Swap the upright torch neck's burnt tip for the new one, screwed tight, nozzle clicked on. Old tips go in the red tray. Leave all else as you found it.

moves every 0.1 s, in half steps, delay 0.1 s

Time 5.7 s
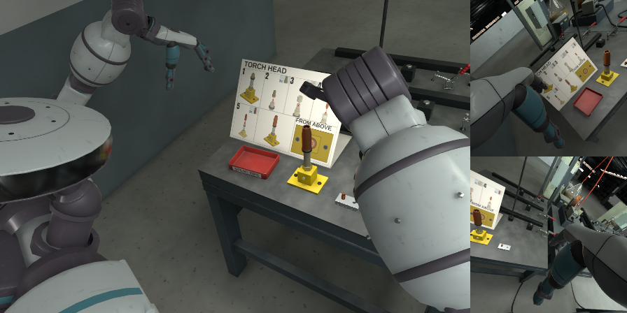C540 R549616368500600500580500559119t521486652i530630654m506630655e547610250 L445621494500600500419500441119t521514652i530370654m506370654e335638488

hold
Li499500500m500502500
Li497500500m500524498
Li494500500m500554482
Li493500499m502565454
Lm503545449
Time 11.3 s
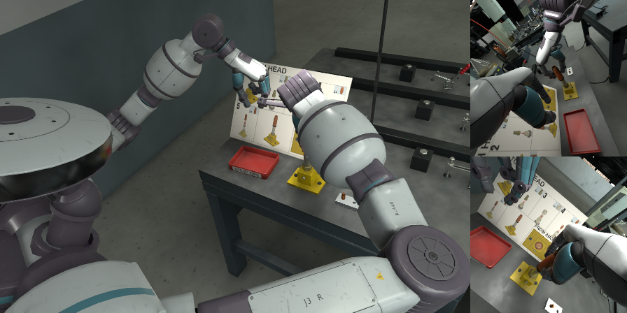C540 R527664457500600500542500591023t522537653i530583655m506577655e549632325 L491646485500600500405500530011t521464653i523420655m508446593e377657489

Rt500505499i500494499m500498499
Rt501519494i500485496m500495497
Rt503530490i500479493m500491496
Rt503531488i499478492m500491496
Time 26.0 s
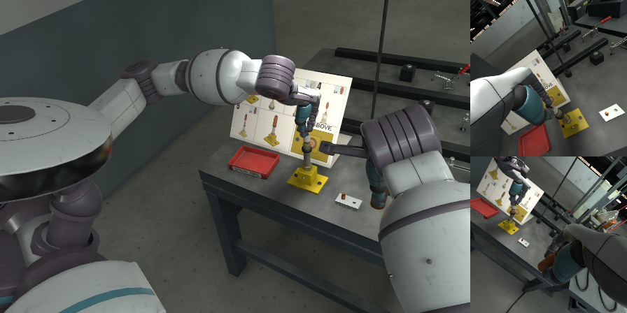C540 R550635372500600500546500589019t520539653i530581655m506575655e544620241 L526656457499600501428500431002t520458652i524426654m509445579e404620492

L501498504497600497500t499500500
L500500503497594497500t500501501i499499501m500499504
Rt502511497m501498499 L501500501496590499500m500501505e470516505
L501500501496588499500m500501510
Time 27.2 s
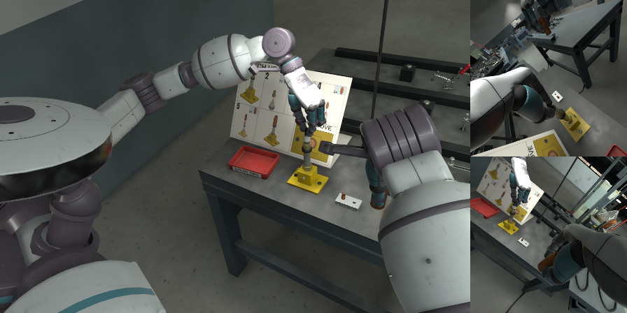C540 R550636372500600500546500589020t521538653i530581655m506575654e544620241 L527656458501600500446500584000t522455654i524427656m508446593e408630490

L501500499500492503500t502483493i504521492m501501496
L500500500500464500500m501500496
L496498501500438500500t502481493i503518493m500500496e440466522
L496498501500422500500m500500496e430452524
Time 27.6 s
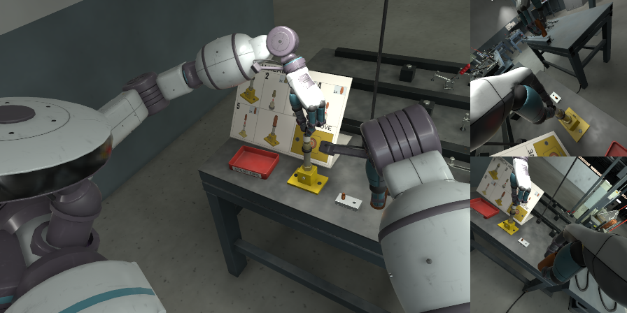C540 R550636372500600500546500589020t522538653i530581655m506575654e544620241 L527656457500600500437500578000t521455653i526431655m509446588e404628492

L496498501500414500500m500500496
L497498500500414497500
L497498500500418497500t504482494m500500496e461472509
L497498500500418497500e475458506
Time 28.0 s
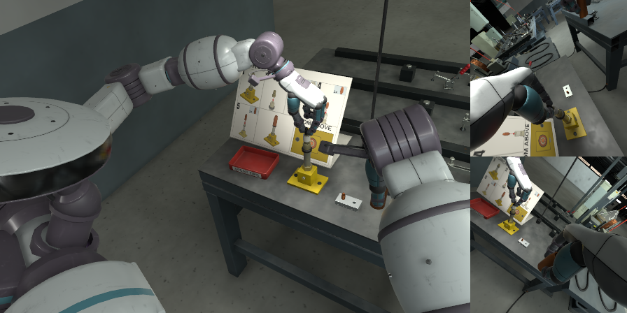C540 R550636371500600500546500589020t522538653i530581655m506575654e544620241 L527656458499600500405499531000t520454652i525430655m509446583e394621495

L499498499501416499500t505482494m500499497
L497498497501414499500
L497498497500412500500e531480494
L497498497501404501500m500499498
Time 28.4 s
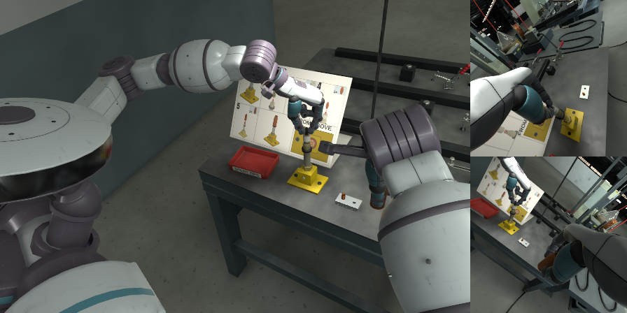C540 R550636372500600500546500589020t522538653i530581655m506575654e544621241 L527656458500600499403500474000t520454653i525430655m509445580e395615494

L499498496501398501500e577478480
L500498494501390501500
L500498494503388503500t504487496i502514496e606476466
L500500494503410503500t501495499i500505499e591466466
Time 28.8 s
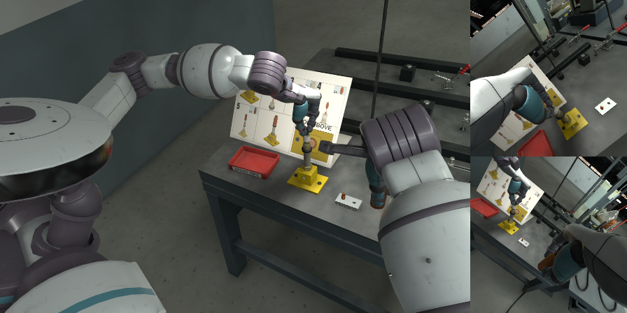C540 R550635372500600500546500589020t522538653i530581655m506575654e544620241 L526656458501600498444499417000t520454653i525430655m509444578e411612490

L500498494504444504500t500501500i500500499m500500501e562460474
L500500497503488503500i500500499
L500500497503526503500t501501500i500500499e483486506
L499500501501566501500t501501500
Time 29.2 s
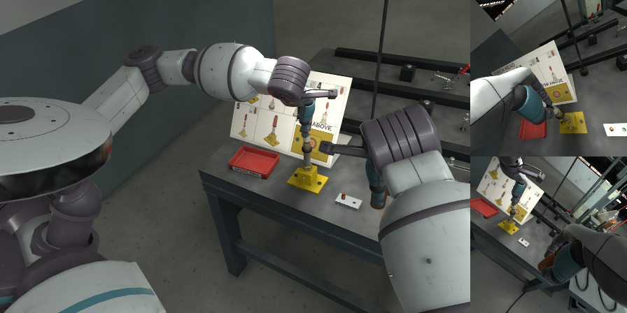C540 R550636371500600500546500589020t522538653i530581655m506575654e544620241 L527656457500600500470500404000t520455653i525428655m509444579e416607488

L499498501500592500500t500503500i500498500
L497500503499604499500t500504500i500497500
L497500503499604499500i500497500
L500498503497598497500
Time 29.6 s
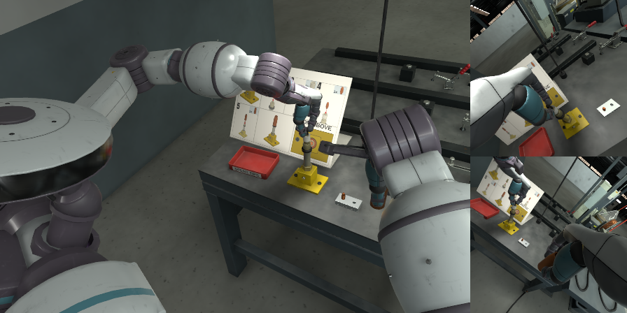C540 R550635372500600500546500589020t522538653i530581655m506575654e544621241 L526656457499600501421500439004t520459653i524425655m509444579e400610493

L501500504497592497500m500500502e444520512
L503500503497586497500t501501500m500502509
L500500503497584497500i499500500m500501509
L500500503496584499500m500500504
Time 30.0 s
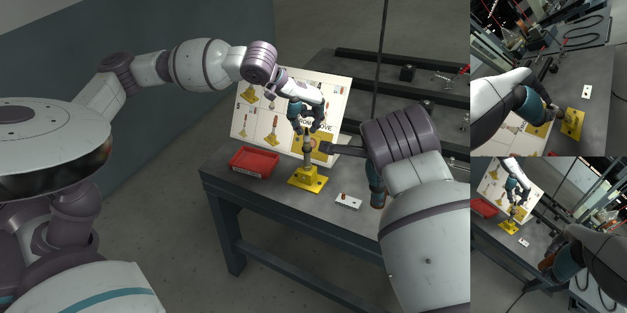C540 R550635372500600500546500589020t522538653i530581655m506575654e544620241 L527656457499600502400499497005t521460653i524424655m509446585e392614495

L503500503496584499500m500500506
L504500501497586500500t500497500i500504500e538544492
L503500500497588500500t500496500i500505500e561574483
L503500500499588501500i500505500e582590473
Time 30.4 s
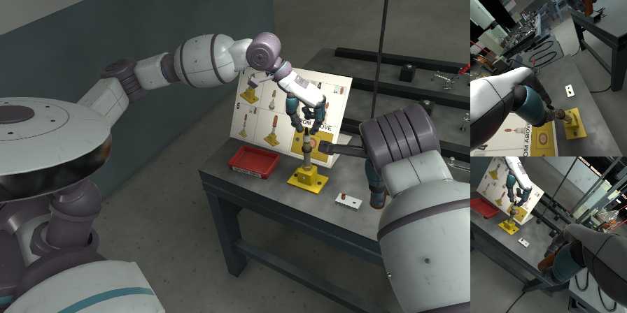C540 R550636372500600500546500589020t522538653i530581655m506575654e544621241 L527656458500600501415500552003t521459653i524425655m509446592e398623493

L501502499499578501500t500497501i501506500
L501504499499560501500t500497501i500501500
L500500500499534501500t501500500i500502499
Lt501494497i502509497m500500499
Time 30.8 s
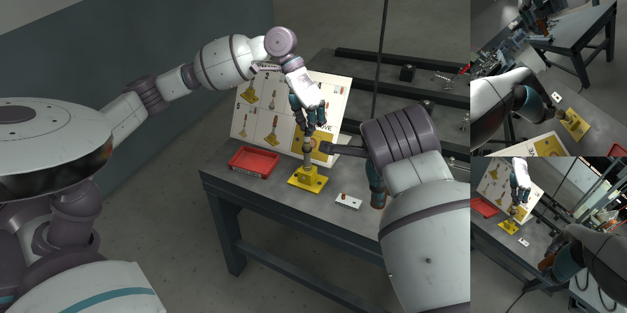C540 R550636372500600500546500589020t522538653i530581655m506575654e544620241 L527656457501600500449501586000t521456654i524428656m509446593e410632489

Lt502487495i503516495m500500496
Lt502482494i504520493
Li503519493m500500496
L497500500501488501500t502483494m500500496
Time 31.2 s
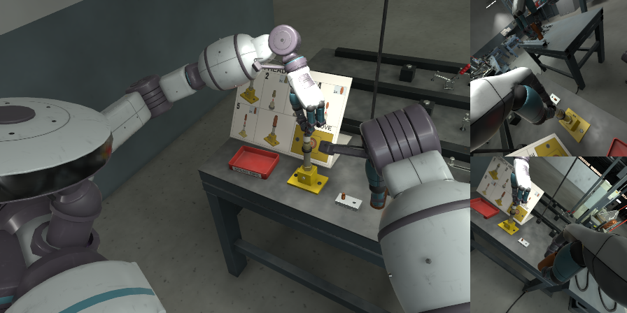C540 R550636372500600500546500589020t522538653i530581655m506575654e544620241 L527656457501600500451501587000t521455653i526431655m509446589e411632489

L497500500501468501500m500500496
L497498503500444500500m500500496
L497498503500424500500
Ri499489497m500499500 L496498501500412500500t504483494m500500496
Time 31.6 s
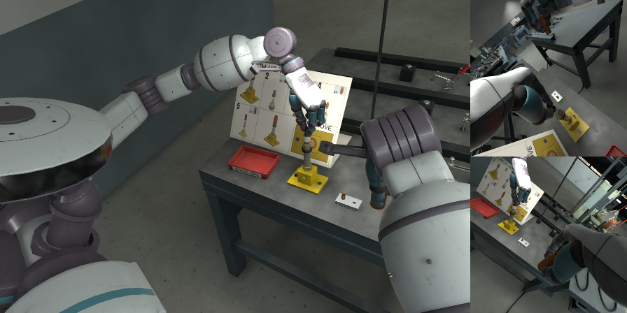C540 R550636371500600500546500589020t522538653i530581655m506575654e544620241 L527656457500600500430500571000t520454652i525431655m509446584e403631492

L496498501501408499500e442476517
L497498500500410497500
L496498499500410497500t505484495m500499498e475492506
L496500499501410499500
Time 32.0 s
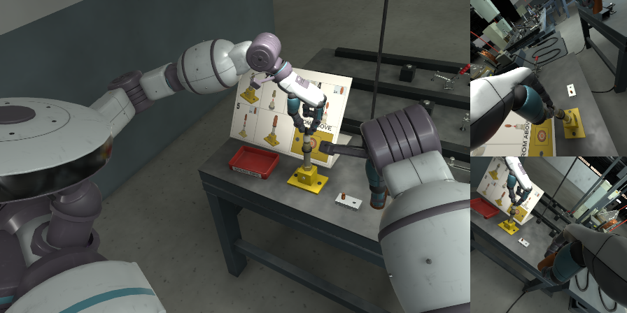C540 R550636371500600500546500589020t522538653i530581655m506575655e544620241 L527656458499600500402499518000t520454652i525431655m509446580e395628494

L497500497501408499500
L497500497503402500500
L497500497501396501500e559486488
L499500496501390501500
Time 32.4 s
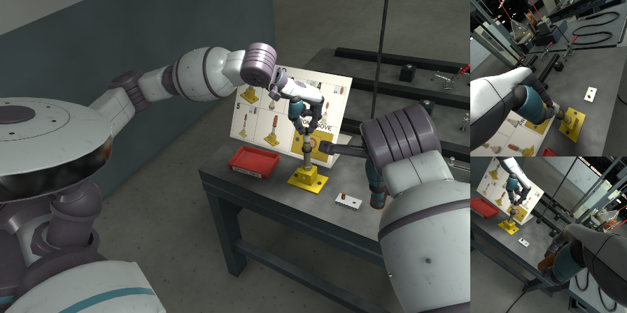C540 R550636372500600500546500589020t522538653i530581655m506575655e544620241 L526656458500600499411500454000t520454652i525430655m509445579e401627493

L500500494501384501500
L498500493503394503500t503491497i501510496e604486464
L500500494503422503500t500499500i500501500e577476472
L500498494504462504500t500501500i500499500
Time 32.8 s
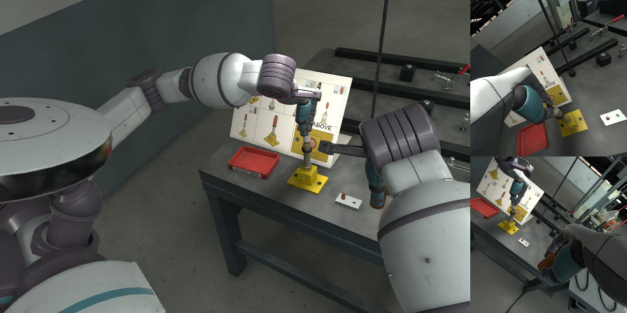C540 R550636372500600500546500589020t522538653i530581655m506575655e544620241 L526656457501600498465499406000t520455653i525430655m509445579e418624487

L500500497503504503500
L500502500501544501500t501501500
L499502501500584500500i500501499e421498530
L497500503500606500500t500505500i500497499
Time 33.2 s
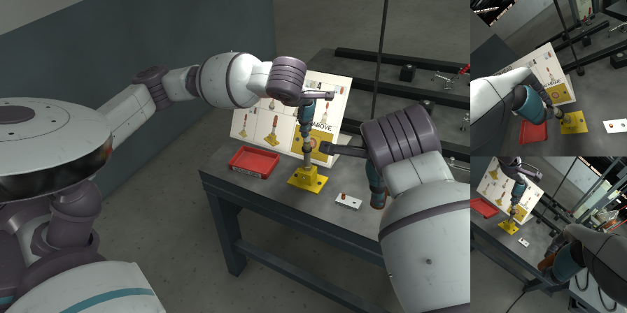C540 R550636371500600500546500589020t522538653i530581655m506575655e544620241 L527656457500600500456500410000t520456653i525428656m509445579e413624489

L497498503499612499500t500505500i499495499m500501506
L500498503497606497500t501504500i499495499m500500507e414512523
L503498503497600497500i499498500m500500507
L501498501497594497500m500499505
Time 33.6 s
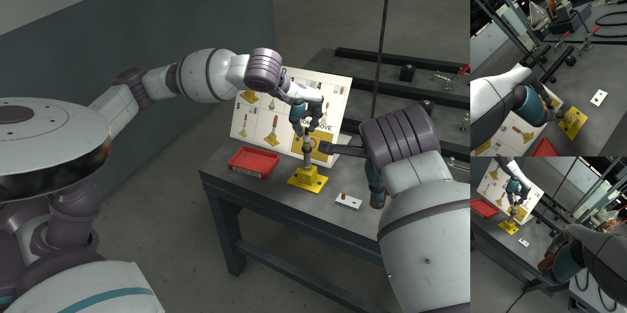C540 R550636372500600500546500589020t522538653i530581655m506575655e544621241 L526656457499600501407499464007t521461653i524422654m509445585e397625494

L501498501497590497500m500499504
L500498503496588499500i500501500m500500503e492514500
L503498503496590499500i500499500m499501504
L504498501496590499500t500497500i500503500
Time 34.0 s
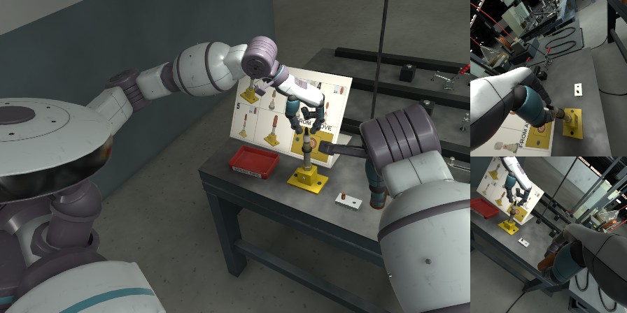C540 R550635372500600500546500589020t522538653i530581655m506575655e544620241 L526656458499600501403499525007t521461653i524423655m509445590e396627494

L503502500497592500500i500504500m500500502
L503500500497588500500t500497500
L503500500497572500500t500497500i500504500
L501498499499550501500i500504500
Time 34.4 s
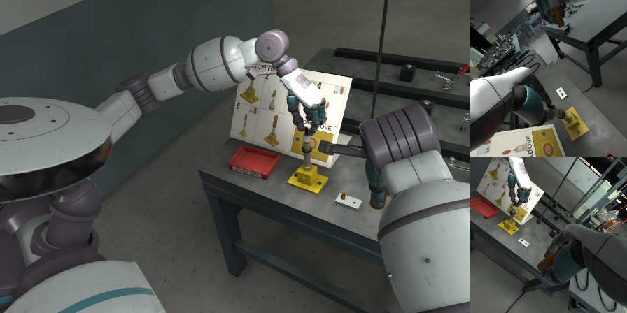C540 R550636372500600500546500589020t522538653i530581655m506575655e544620241 L527656458501600500435500576002t521458653i524426655m509445593e406632491

L499498499499530501500t500497500i501504500
L500498500t500497501i500499500
L500500500500484503500t501500500i500502499
L500500500501456501500t501494498i502509497m500500498
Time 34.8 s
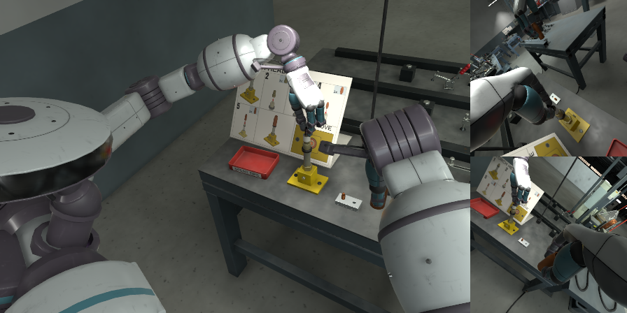C540 R550636372500600500546500589020t522538653i530581655m506575655e544620241 L527656458501600500449501586000t521456654i524427655m509445593e409632490

L497500500500430500500t502487495i503516495m500501496
L496498501500416500500t502483494i503518494
L496498501500410500500m500500496e438480518
L497498500501408499500i503518493m500500496
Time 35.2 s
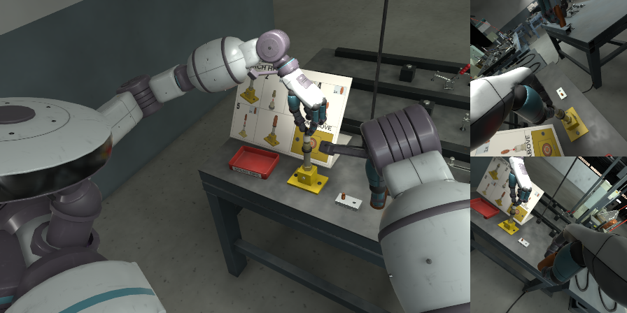C540 R550636372500600500546500589020t522538653i530581655m506575655e544620241 L527656458499600500415499552000t521454652i525430655m509446589e399630493

L496498499500410497500m500500496
L496498499500410497500i502518493m500500496
L497498497501410499500m500500496e504480501
L497498497503408500500
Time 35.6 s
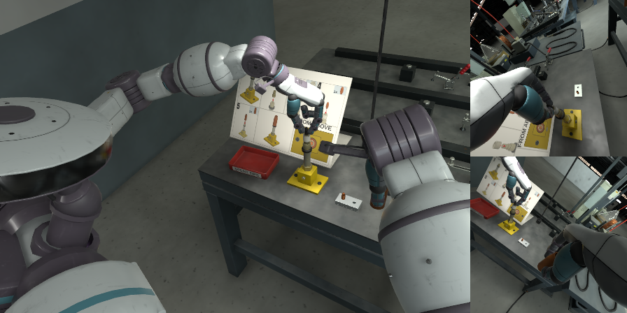C540 R550636372500600500546500589020t522538653i530581655m506575655e544620241 L527656458500600499400499493000t520454652i525430655m509446584e395627494

L497498497503402500500t504484495m500500497
L497500497503394500500e572488483
L499500496501388501500m500499498
L500498494503386503500t503487496i502514495e608486466
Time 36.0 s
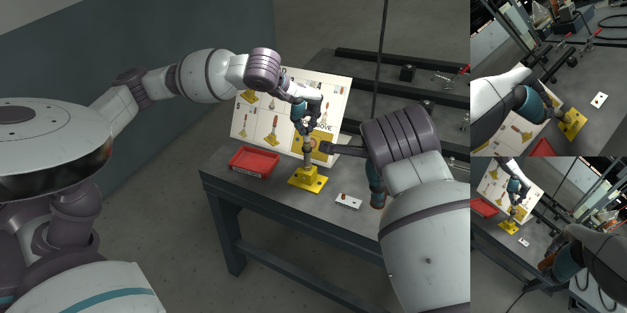C540 R550636372500600500546500589020t522538653i530581655m506575655e544621241 L526656458501600499427500431000t521454653i524430655m509446580e407625491

L500498494503408503500t501495498i501505498e594478466
L500498494503438503500t500501500i500499500m500501501
Rt501511497 L500498497503484503500
L499500499503522503500e485490507
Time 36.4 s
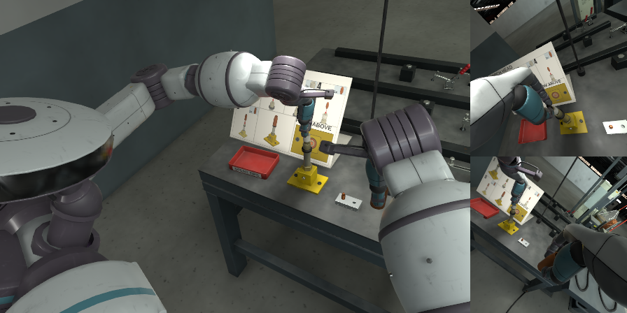C540 R550636372500600500546500589020t522538653i530581655m506575655e544620241 L526656457501600499475499403000t520455653i524428655m509446580e419623487

L499500501501566501500t501501500i500500499
L499500501500598500500t501503500i500499500e406498534
L497500503499612499500t500504500i499497500
L497498503499610499500
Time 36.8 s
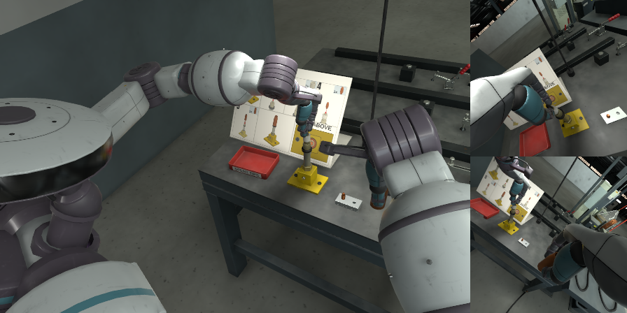C540 R550636372500600500546500589020t522538653i530581655m506575655e544620241 L526656457499600501432500427001t521457653i524426655m509446581e405622492

L500498503497602497500t500501500i500498499e424514518
L503500503497596497500i500500499
L503500503496592496500m500500503
L500500503496590499500t501501501i500499501
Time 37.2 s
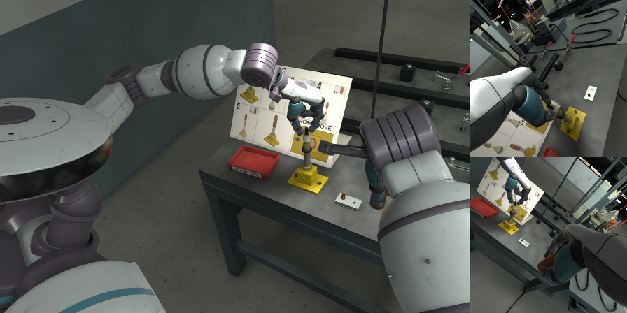C540 R550636371500600500546500589020t522538653i530581655m506575655e544621241 L527656457499600502401499487004t521459653i524424654m509446581e395624494

L501498501496588499500m500500508e501514499
L503500500496590499500t501499500m500500510
L504500501497592500500t500495500i500504500
L504500501497592500500t500494500i500505500e569548478
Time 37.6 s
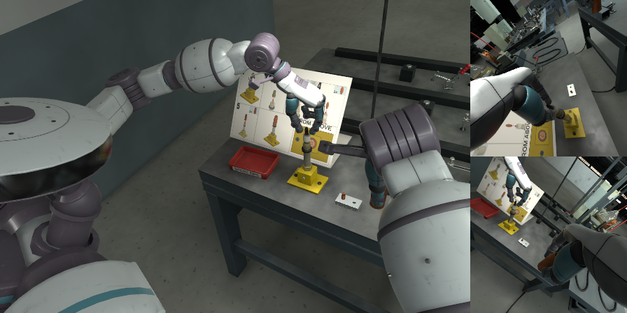C540 R550635372500600500546500589020t522538653i530581655m506575655e544620241 L527656457500600501412500547004t522459653i524423655m509446591e398628493

L503500500497582500500i501506500e580564469
L501504499499568501500t500495500i500501500
L501502499500544503500t500496498i501505498
L500500500500520503500t501489496i502511496m500500497
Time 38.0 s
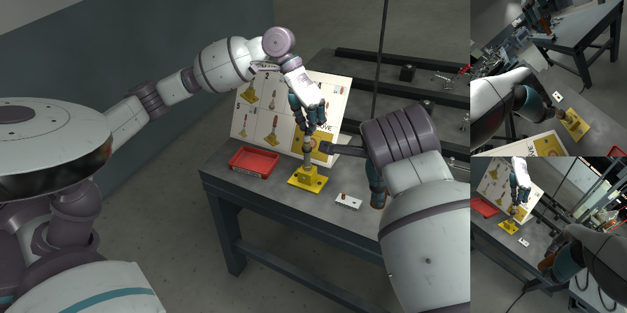C540 R550636372500600500546500589020t522538653i530581655m506575655e544620241 L527656458501600500447500585000t522455654i524427655m509446593e411636488

Lt501483494i503518494m500501496
Lt502482494i503518494m500500496
L499498499500500500500i503518493m500500496
L499500499500496500500m500500496
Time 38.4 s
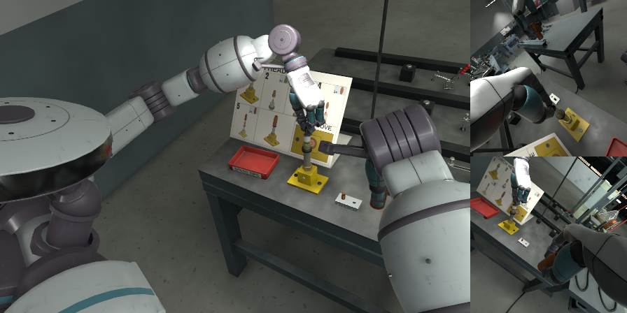C540 R550636372500600500546500589020t522538653i530581655m506575655e544620241 L527656458500600500451500587000t521453653i524429655m509446588e412636488

L500500500500478500500m500500496
L499500501500454500500m500500496
L497498500500428500500
L497498500500412500500i503517494m500500496
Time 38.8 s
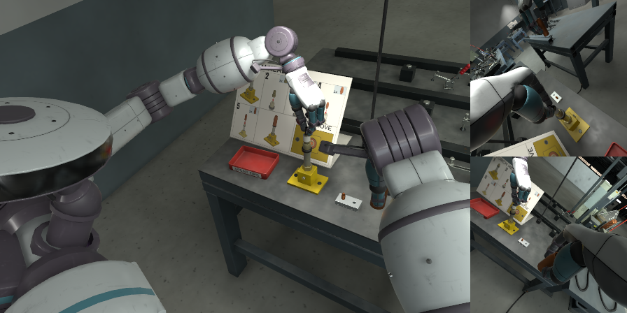C540 R550636372500600500546500589020t522538653i530581655m506575655e544620241 L527656458500600500434500575000t521454653i525430654m509446583e405636490

L497500500500406500500
L497500500501408499500
L497500497501408499500t504483494m500498498
L497500497501406499500
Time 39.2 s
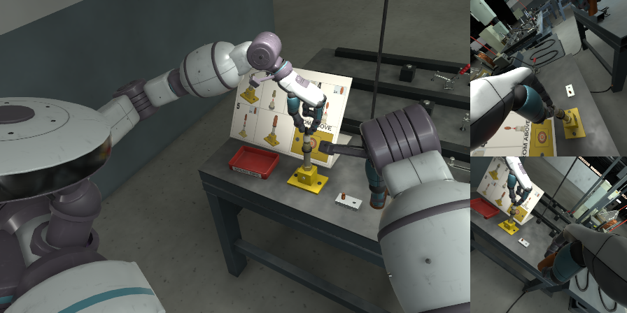C540 R550636372500600500546500589020t522538653i530581655m506575655e544620241 L527656458499600500402499521000t520453653i525429655m509446580e396634493

L497500497501404499500
L497500497501400499500
L500500497503396500500
L500500497501390501500
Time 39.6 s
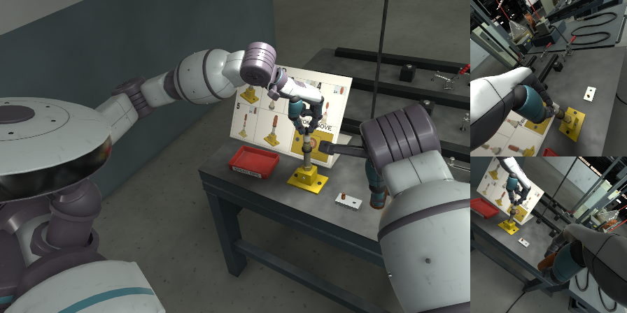C540 R550636372500600500546500589020t522538653i530581655m506575655e544620241 L526656458500600499410500456000t520453653i525429655m509444578e402633492

L500500494503386503500e604494467
L501500496503392503500t503489497i501511497e604488464
L501500496504418504500t500498500i500502500e579472473
L501500496503456503500t500501500i500500499e542460488
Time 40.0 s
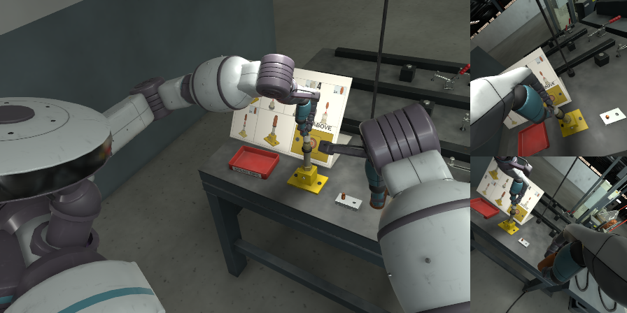C540 R550636372500600500546500589020t522538653i530581655m506575655e544620241 L526656457502600499464499407000t520454653i525429655m509444578e419631486

L500500497503500503500i500500499
L500502500501540501500t501501499i500500499
L500500503501580501500t501501500i501500500e424492530
L499500504500606500500t501504500i500497500
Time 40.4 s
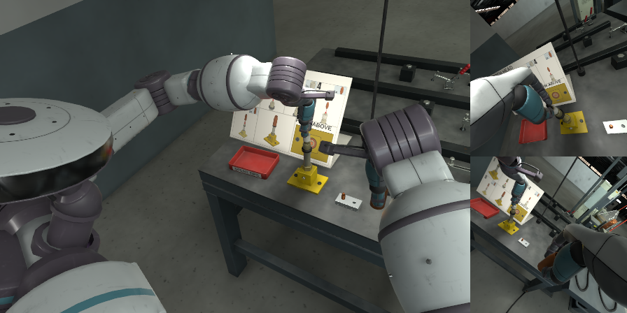C540 R550636372500600500546500589020t522538653i530581655m506575655e544620241 L527656457500600500458500409000t520455653i525427655m509444578e414627489

L497498503499614499500t501505500i500496500
L497500503499612499500e410510524
L500498503497604497500i499499500m500501505
L501498504497598497500m500502509
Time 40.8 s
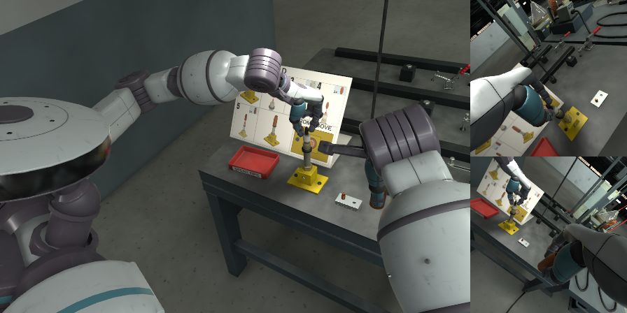C540 R550635372500600500546500589020t522538653i530581655m506575655e544620241 L526656457499600502407500464006t521460653i525423655m509444579e398628493

L501500504496592499500i499500500m500502509
L501498504496590499500i499500500m500500504
L501500501496590499500m500499506e515512495
L501500501497592500500t501497501i500504500
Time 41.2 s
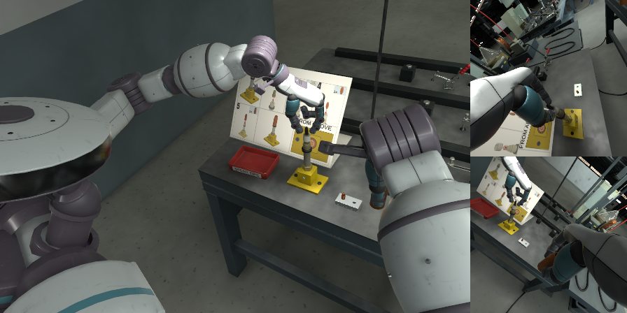C540 R550635372500600500546500589020t522538653i530581655m506575655e544620241 L527656457500600501404499526005t521460653i524423655m509446588e396631493

L504498501497594500500
L504498499497588500500t501496500i501505500e576538473
L503500500497570500500t500495500i500500499
L500502500499548501500t500495500i500499500
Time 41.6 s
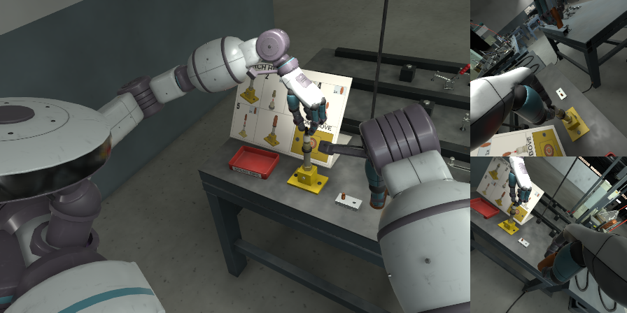C540 R550635372500600500546500589020t522538653i530581655m506575655e544620241 L527655457501600500436500577000t522457653i524427655m509445593e408636489

L500500500500528503500t500498499i500502499
L499500499500506503500t501493497i502511498m500500498
L499500499500478503500t501486495i503517495m500501496
L497500500500450500500t502483494i503517494
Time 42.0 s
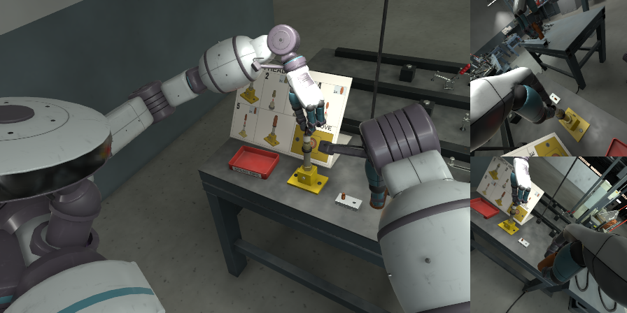C540 R550636372500600500546500589020t522538653i530581655m506575655e544620241 L527656458500600500447500585000t522455653i525429655m509445591e410636489

L497500500500426500500t502482494i503517494m500500496
L496500501500412500500i502516494m500500496e431486522
L497498500500406500500m500500496
L497498500501408499500t504483494m500500496e451472516
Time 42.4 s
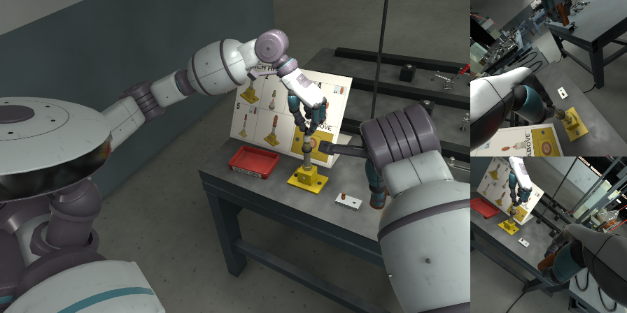C540 R550636372500600500546500589020t522538653i530581655m506575655e544621241 L527656458499600500413499549000t520454653i525430655m509446586e399634492

L497498500500410497500
L497500500500410497500m500500496e490478504
L497500497501408499500
L497500497503402500500
